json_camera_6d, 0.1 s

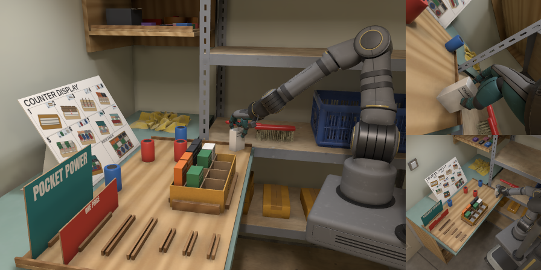R 126 -13 1242, -8 76 65, -68 -52 52, 24, tips 13 14 104, 13 64 105, 5 37 62. Base. Camera 461, 1 -95 -32
{"arm": {"position": [0.126, -0.013, 1.242], "rotation": [-0.733, 0.396, -0.554, -0.676, -0.518, 0.524], "gripper": 0.024, "thumb": [0.013, 0.014, 0.104], "index": [0.013, 0.064, 0.105], "middle": [0.005, 0.037, 0.062]}, "base": [0.000, 0.000, 0.000]}

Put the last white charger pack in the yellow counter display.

{"arm": {"position": [0.126, -0.009, 1.243], "rotation": [-0.732, 0.396, -0.554, -0.676, -0.518, 0.524], "gripper": 0.018, "thumb": [0.013, 0.018, 0.104], "index": [0.013, 0.059, 0.105], "middle": [0.005, 0.037, 0.062]}, "base": [0.000, 0.000, 0.000]}
